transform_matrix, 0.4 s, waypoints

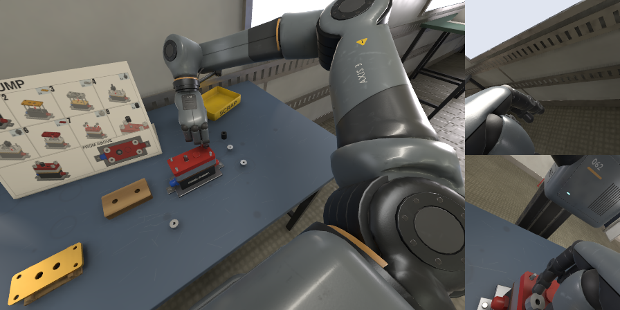R 472 -156 940, 0 1 -100, -94 35 0, 6, tips 16 30 123, 25 61 125, 6 44 68, -13 40 59. L 313 566 1011, 0 1 -100, -70 -71 -1, 96, tips 17 13 122, 29 -106 123, 6 -107 125, -18 -107 121. Base. Camera 118 -41 1285, 57 -35 -74, -52 -85 0
right matrix: -0.347 -0.938 0.002 0.472 -0.938 0.347 0.005 -0.156 -0.006 0.000 -1.000 0.940; gripper: 0.006; thumb: 0.016 0.030 0.123; index: 0.025 0.061 0.125; middle: 0.006 0.044 0.068; ring: -0.013 0.040 0.059
left matrix: 0.713 -0.701 0.002 0.313 -0.701 -0.713 0.010 0.566 -0.006 -0.009 -1.000 1.011; gripper: 0.096; thumb: 0.017 0.013 0.122; index: 0.029 -0.106 0.123; middle: 0.006 -0.107 0.125; ring: -0.018 -0.107 0.121
base: 0.000 0.000 0.000

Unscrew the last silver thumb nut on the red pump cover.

right matrix: 0.565 -0.825 0.007 0.469 -0.825 -0.565 -0.004 -0.158 0.007 -0.004 -1.000 0.941; gripper: 0.000; thumb: 0.019 0.044 0.119; index: 0.024 0.047 0.119; middle: 0.006 0.044 0.065; ring: -0.013 0.041 0.057
left matrix: 0.713 -0.701 0.001 0.313 -0.701 -0.713 0.011 0.566 -0.007 -0.008 -1.000 1.011
base: 0.000 0.000 0.001
